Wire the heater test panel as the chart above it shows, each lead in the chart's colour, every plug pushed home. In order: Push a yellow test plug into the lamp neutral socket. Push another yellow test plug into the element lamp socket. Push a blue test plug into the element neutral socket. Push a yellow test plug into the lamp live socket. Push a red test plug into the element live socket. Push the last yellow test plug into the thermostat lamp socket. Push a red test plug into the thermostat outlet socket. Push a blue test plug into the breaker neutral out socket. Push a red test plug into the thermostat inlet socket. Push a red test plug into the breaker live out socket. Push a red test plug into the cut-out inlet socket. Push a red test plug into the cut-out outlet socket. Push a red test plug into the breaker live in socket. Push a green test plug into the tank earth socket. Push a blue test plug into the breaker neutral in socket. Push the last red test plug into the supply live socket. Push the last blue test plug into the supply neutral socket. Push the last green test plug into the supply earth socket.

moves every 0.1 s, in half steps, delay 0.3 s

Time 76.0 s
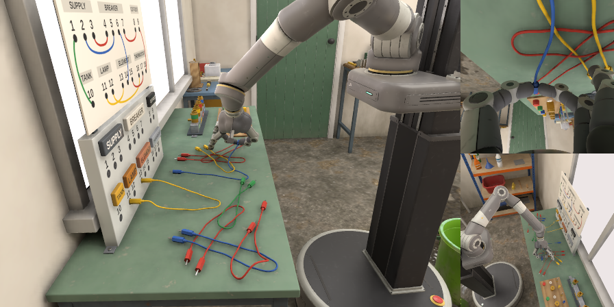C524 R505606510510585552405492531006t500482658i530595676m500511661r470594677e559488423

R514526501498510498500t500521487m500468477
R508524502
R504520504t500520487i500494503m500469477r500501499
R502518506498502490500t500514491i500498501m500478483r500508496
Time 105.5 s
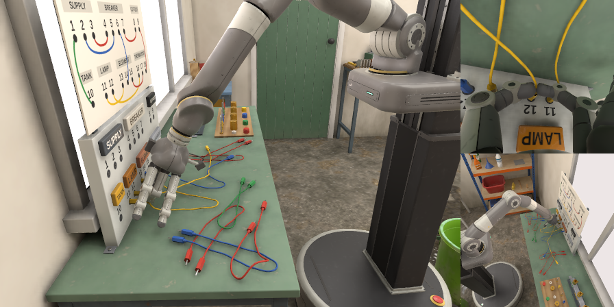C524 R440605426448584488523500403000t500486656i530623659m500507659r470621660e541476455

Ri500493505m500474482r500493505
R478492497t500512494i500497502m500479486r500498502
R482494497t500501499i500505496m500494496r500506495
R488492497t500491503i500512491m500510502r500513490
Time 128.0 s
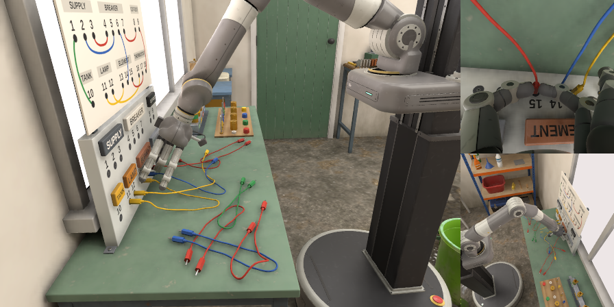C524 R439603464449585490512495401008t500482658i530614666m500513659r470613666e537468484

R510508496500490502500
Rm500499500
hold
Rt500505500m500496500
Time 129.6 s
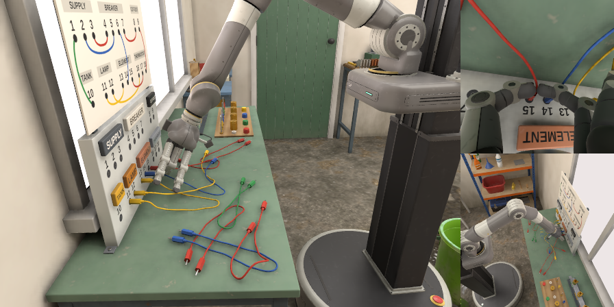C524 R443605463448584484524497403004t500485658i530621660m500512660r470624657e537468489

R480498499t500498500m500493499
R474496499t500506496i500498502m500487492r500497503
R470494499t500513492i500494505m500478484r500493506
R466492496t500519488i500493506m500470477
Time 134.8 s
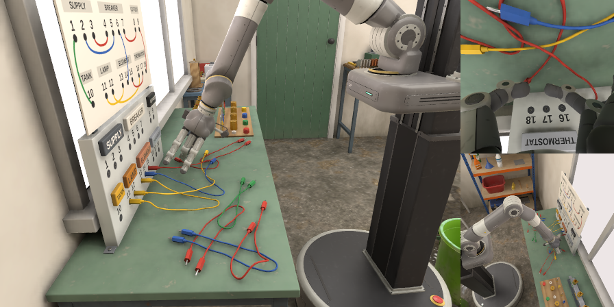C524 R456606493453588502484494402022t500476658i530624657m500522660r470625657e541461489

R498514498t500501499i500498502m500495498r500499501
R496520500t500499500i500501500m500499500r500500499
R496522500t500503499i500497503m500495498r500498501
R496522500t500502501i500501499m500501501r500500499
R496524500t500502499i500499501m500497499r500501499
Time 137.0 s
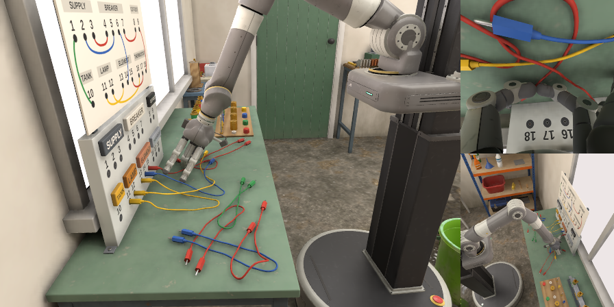C524 R455614493452588501484493401000t500487657i530625657m500507660r470624658e537468489

Rt500502498i500498502m500494496r500500499
Rt500505497i500493506m500489494r500497503
Rt500507495m500486491r500493506
Ri500493506r500490508
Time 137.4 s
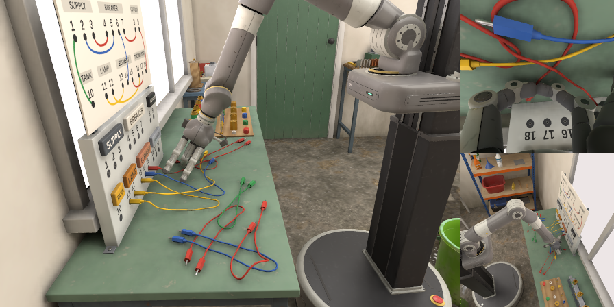C524 R455614493452588502484493401000t500488658i530625657m500507662r470624658e537468489

Ri500492506
Rr500492506
Ri500492506r500492506
R500504506r500492506
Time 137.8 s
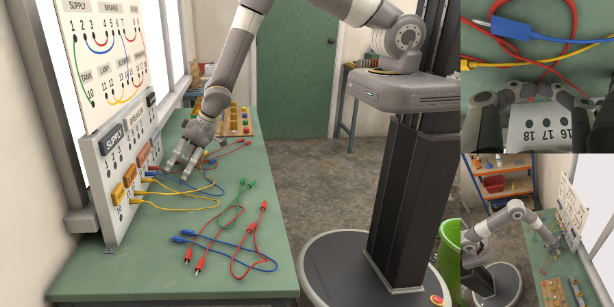C524 R455614492452588501485493401000t500488658i530622659m500506661r470618662e537468490

R502498508i500492506r500492505
R503492514r500494504
R507486518504498500500i500492506
R511488527502492500500i500492505r500493504
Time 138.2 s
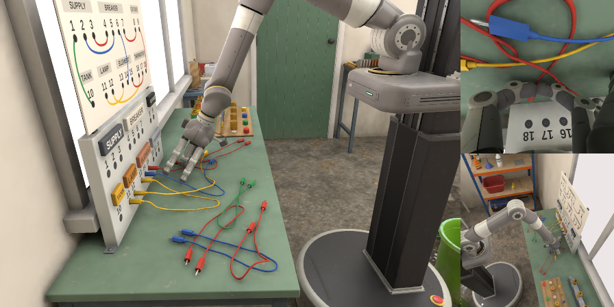C524 R455614492453588500485492401000t500488658i530620660m500506661r470613667e537467490

R516492535502486500500i500492505r500494504
R518496541500480500500i500492505r500494503
R520500541500478500500i500492505r500496502
R520504541500480500500i500492505
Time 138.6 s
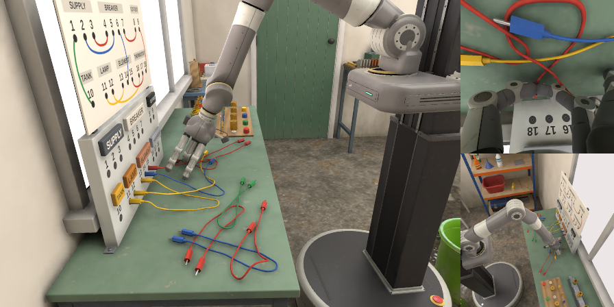C524 R457612496453588499489493401000t500488658i530611667m500506661r470607671e539465497

R517508533500486500500i500492505r500496502
R511514523500492498500i500492505r500496502
R507518514r500496502
R506516510502498500500t500506496i500494503m500489492r500500499
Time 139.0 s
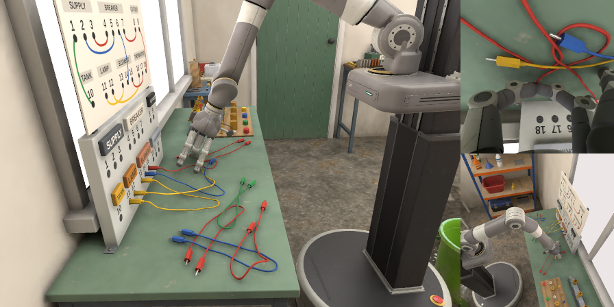C524 R461611505453588492504493400000t500488658i530607670m500506661r470602673e542465515

Rt500499498i500502499m500499496r500512493
Rt500491499i500509494m500511498r500519489
Rt500488500i500506496m500515499r500520487
R502506498t500489501i500507495m500515501r500515489
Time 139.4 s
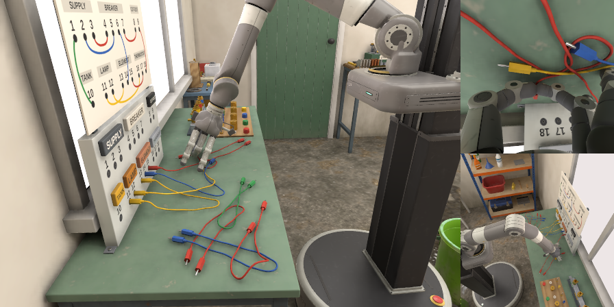C524 R462613507454588489505491401000t500488658i530611667m500506661r470598675e543466521

Rt500494501i500505496m500508501r500510492
Ri500506494
Ri500505495
R500500500i500504496
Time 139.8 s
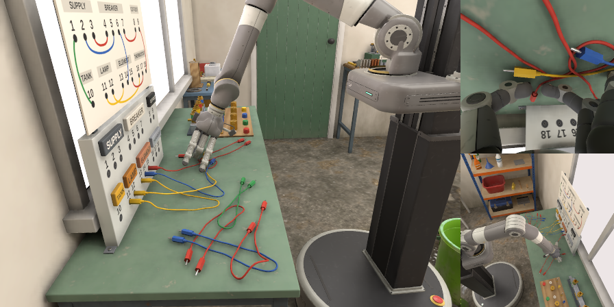C524 R462614507454588490506492401019t500478658i530620661m500520660r470621660e543467519

Ri500505495
hold
Ri500501499
hold
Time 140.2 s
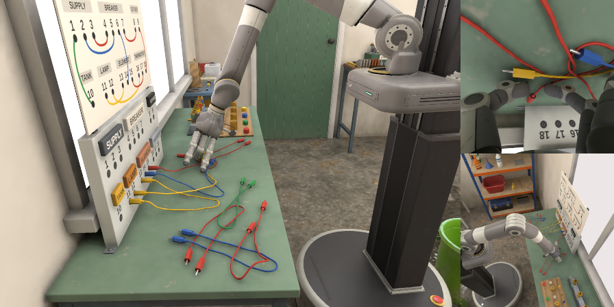C524 R462614507454588491506493400022t500476658i530623658m500522660r470624658e542466518

Ri500501498
hold
R500498500
R500492502i500501498
R500486502502504500500
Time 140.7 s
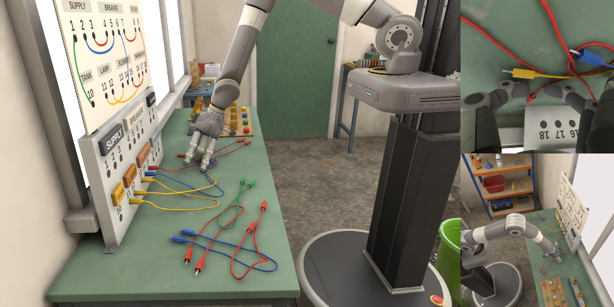C524 R462614507454588491507493400022t500476658i530622659m500522660r470624658e542466518

R504478502502510500500i500506494
R510472502500520500500i500504497
R516470507500534500500i500503497
R518472509500544502500i500504497
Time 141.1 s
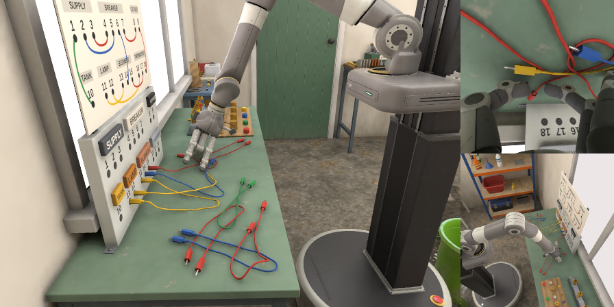C524 R463611507453588493503494400022t500476658i530619662m500522660r470624658e543463515

R520476509502548502500i500503497
R521480513502552500500i500503497
R519480513502554500500
R520482511504554500500
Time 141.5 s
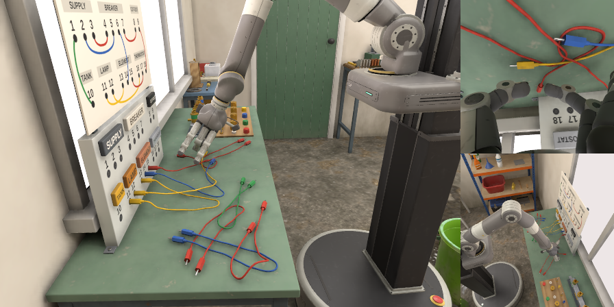C524 R467605510453588507473493404022t500476658i530623659m500522660r470624658e545457496

R518482509504552502500
R514482509504552502500
R510484508504554500500
R502486502504558500500e518564369
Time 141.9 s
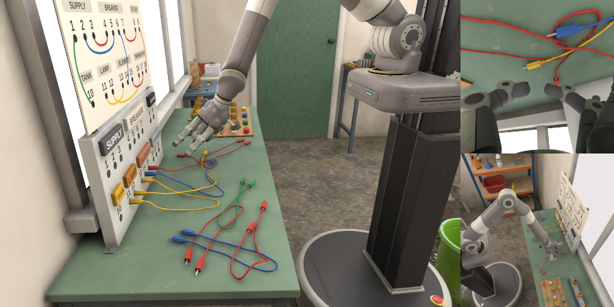C524 R471601512458587525437493422022t500476658i530624657m500522660r470624658e547457471

R496488494506560502500e518582371
R491488484506562502500e517594387
R489490481506562500500e508600412
R489500479504556500500e499594442
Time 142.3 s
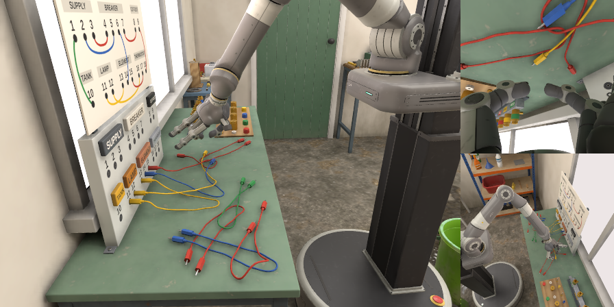C524 R473597514472586542411493456022t500476658i530625657m500522660r470623658e550468446

R491512482504546500500
R492520490502534500500
R494524496502522498500
R498524502502512498500
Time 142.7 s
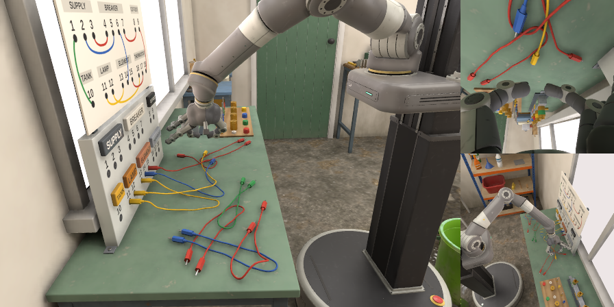C524 R471597510492585552400493497022t500476658i530625657m500522660r470623658e550487433

R500520504500504500500
hold
R502502502
hold
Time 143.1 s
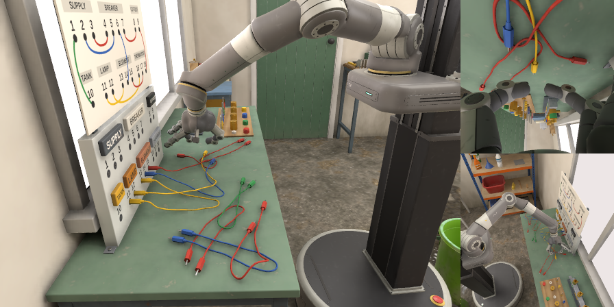C524 R470602509499584554401493508022t500476658i530625657m500522660r470623658e548495433

hold
R500516502500500498500
R500532506
R500544506500502496500
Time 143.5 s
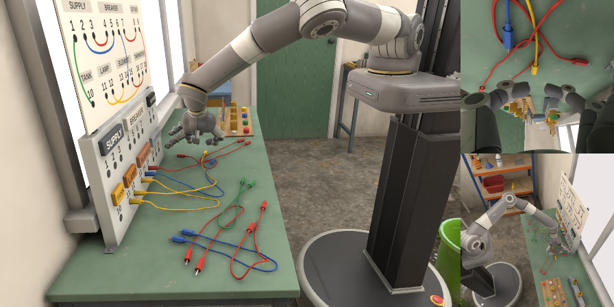C524 R470602509499585553401493508022t500476658i530625657m500522660r470623658e548495433

R500544504
R500534504500500498500
R500522502
R500510500
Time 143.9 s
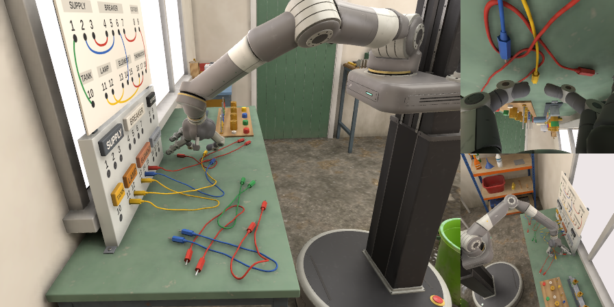C524 R470611511501584554400496509022t500476658i530625657m500522660r470623658e545501435

R500504498i500498502
hold
Rt500504500i500499501m500496500
Rt500505500m500495500
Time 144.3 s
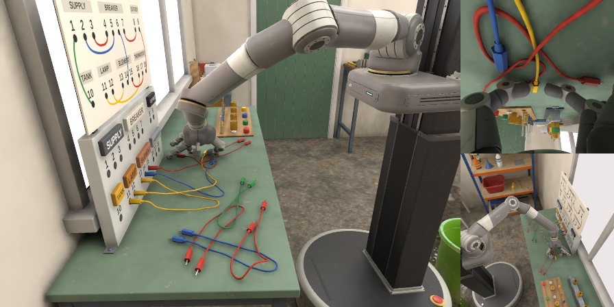C524 R470613511501584554400495509022t500476658i530625656m500522660r470623658e544503436

Rm500495500
Rt500504500m500495500
Rt500503500m500495500
Rt500503500m500495500
Rt500504500m500495500
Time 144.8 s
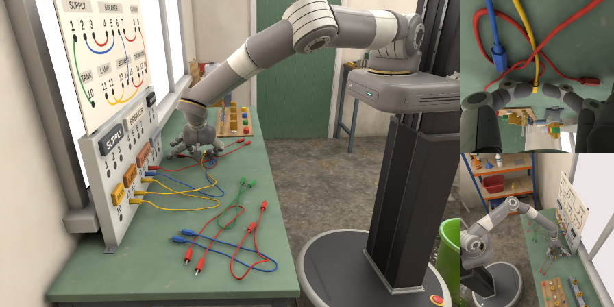C524 R470613511501585553401495509013t500480658i530625656m500517660r470623658e544503436

Rt500504500m500495500
Rt500500499m500498499
Rt500508495i500496504m500486492r500499501
Rt500515490i500493506m500476483r500496504
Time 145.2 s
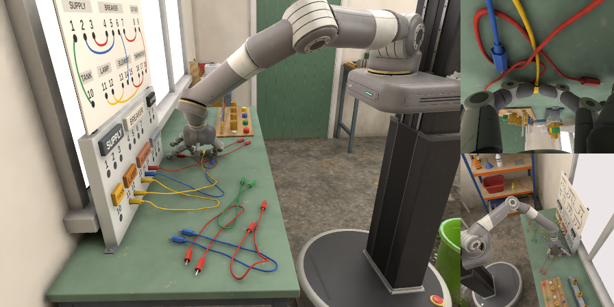C524 R470613511501585553401495509006t500483659i530625656m500513661r470623658e544503436

Rt500520486m500469476r500492507
Ri500493506r500491507
Rt500521486i500493506m500469477r500492506
Rr500492506
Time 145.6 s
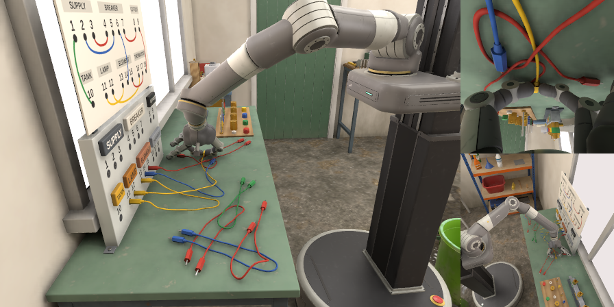C524 R470613511500585553401495509006t500483659i530624657m500512661r470621660e544502436

Ri500493506r500492505
hold
hold
R504498502t500522485i500493506m500469477r500495503
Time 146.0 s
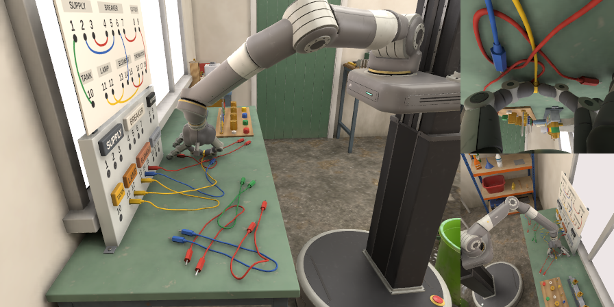C524 R470613511500585553401495509005t500483659i530623658m500511661r470612668e544502435

R504490500r500493504
R504476500500498496500i500492506
R502464498500494498500i500492506
R506454490500486498500t500519487i500492506m500472481r500497501e521460485
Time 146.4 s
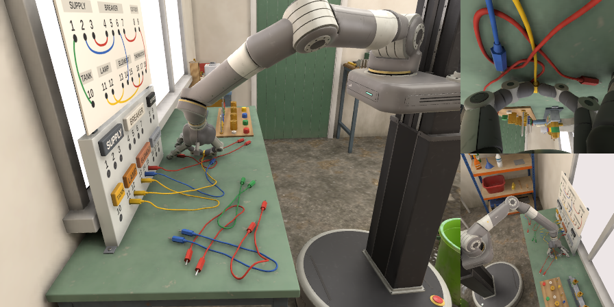C524 R470613511500585553401495509005t500483660i530621660m500511661r470604672e545501435

R513450483500476498500t500516489i500492505m500477485r500495502e533446477
R517454475500462500500t500513492i500492505m500482489r500495502e543426478
R521460469500450500500i500492505r500495502e549414484
R526466463500444500500t500515490i500492505m500479486
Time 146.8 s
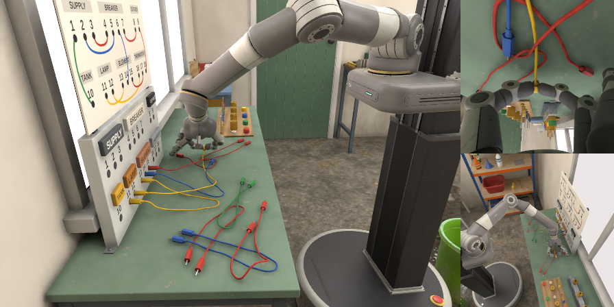C524 R471604509497585553400496500005t500483660i530612667m500511661r470598675e549492432

R526472459500442500500t500517489m500476484r500499500
R524476455498440500500t500518487i500497501m500473481
R520478455498440500500t500520486m500471479r500501499
R514480453498440500500t500522485m500468476
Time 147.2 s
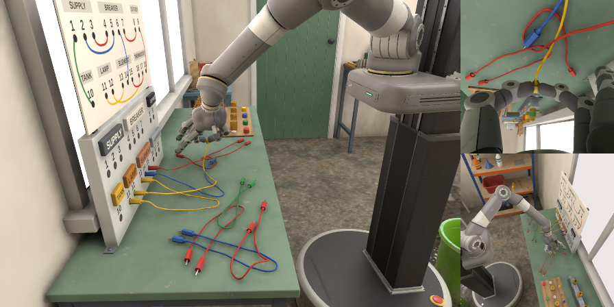C524 R476596501477585548408496462005t500483660i530602674m500511661r470593677e559472432

R506484448498440500500i500497501
R486490453498440500500i500496502r500501500
R466496462498442500500i500495502
R447502474498448500500
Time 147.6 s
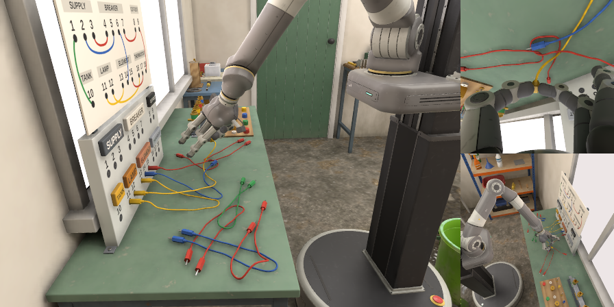C524 R479591490458585531435495424005t500483660i530600674m500511661r470593676e564453446

R435506483496456500500e451498604
R428510489496460498500e447512604
R424520493496464498500e443528606
R420530498496468500500
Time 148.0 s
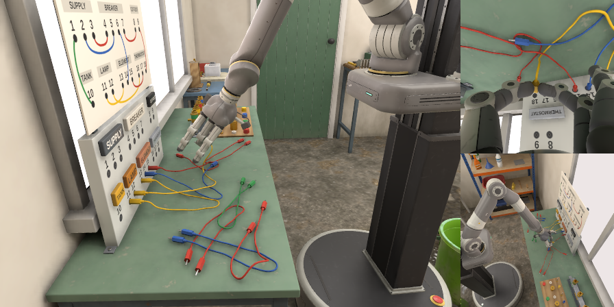C524 R470591482449585511472495404005t500483660i530595676m500511661r470595676e556448466

R428536501498476502500
R440540503498486500500
R456536502
R468526505
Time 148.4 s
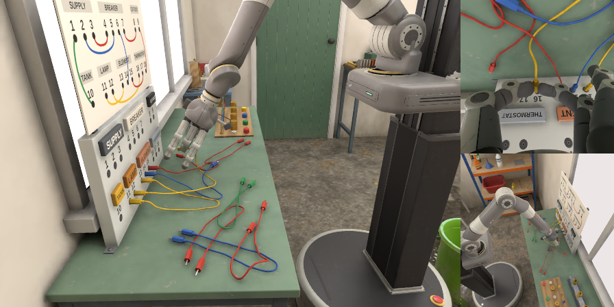C524 R454595480448586496498494400005t500483660i530594676m500511661r470595676e545456486

R478516503t500521485m500470477
R486508501t500518488i500497501m500474482r500497501
Rt500515490i500494503m500479486r500494502
Rt500513492i500496502m500482489r500495502
